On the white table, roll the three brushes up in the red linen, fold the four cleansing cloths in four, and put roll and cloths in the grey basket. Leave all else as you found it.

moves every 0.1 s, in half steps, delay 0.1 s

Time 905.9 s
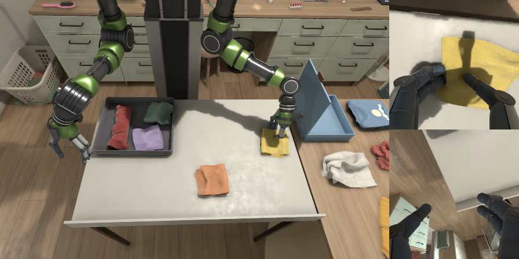C556 R403674332501591458598491484077t500452645i512546646m488546646e434628438 L602708383500600500503500400030t500524645i512477647m488477647e529627441

L500518503498500499500
L500518503
L500514503
hold
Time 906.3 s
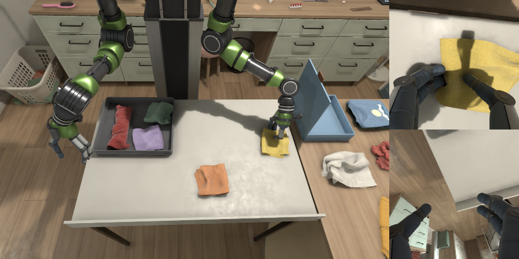C556 R403674332501591458598491484077t500452645i512546646m488546646e434628438 L602710383500600499503499400029t500523645i512477647m488477647e530627441

L499508504t500502501
L499506504
Lt500503502
Li500501500
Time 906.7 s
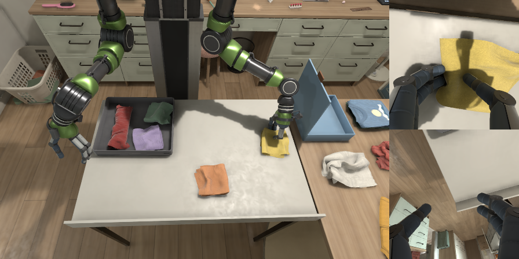C556 R403674332502591458598491484077t500452645i512546646m488546646e434628438 L602710383501600498503498400029t500523645i512477647m488477647e529627440

hold
L499508502
hold
Lt500497501i500504500m500505500
L500506503t500496500i500505500
Lt500495500i500505500m500505500
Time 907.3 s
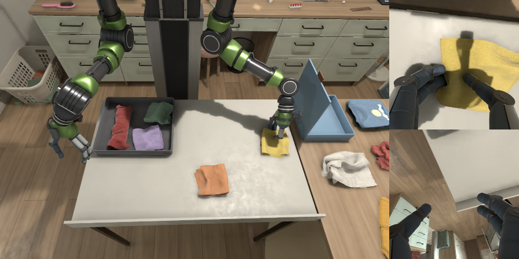C556 R403674332502591458598491484077t500452645i512546646m488546646e434628438 L602709383501600498503498400027t500522646i512479647m488479647e529627441

L499506504t500499500i500505500m500506500
Li500505500m500506500
Lt500501500i500505500m500506500
Li500505500m500506500
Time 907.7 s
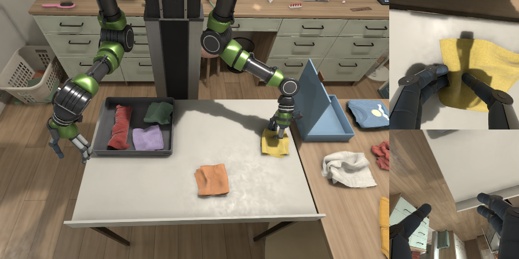C556 R403674332501591458598491484077t500452645i512546646m488546646e434628438 L602709383501600499503499400021t500522646i512483647m488484647e529627441

Li500506500m500507499
Li500506500m500507499
Li500506500m500507499
L499504502i500506500m500506500
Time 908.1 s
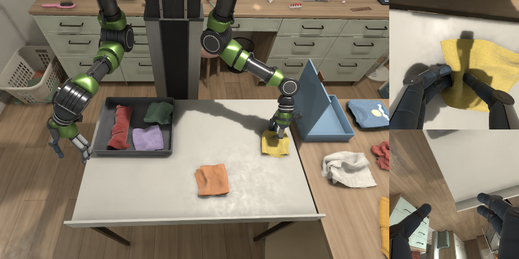C556 R403674332501591458598491484077t500452645i512546646m488546646e434628438 L602709383501600499503499400017t500523645i512488647m488489647e529627441

Li500507499m500506499
L499506502i500507499m500507499
Li500507499m500507499
Lt500497499i500503498m500503498
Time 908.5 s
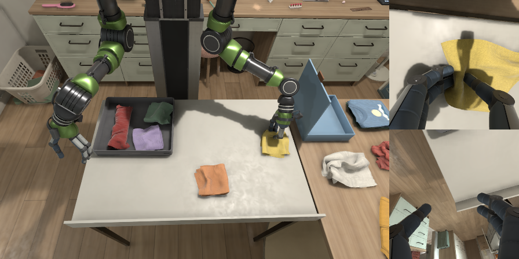C556 R403674332501591458598491484077t500452645i512546646m488546646e434628438 L602709383501600499503499400013t500523646i512492647m488494647e529627441

L499504502t500491497i500507496m500507496
Lt500485495i500510495m500511494
L499504502t500484494i500511495m500512494
L499504502t500486495
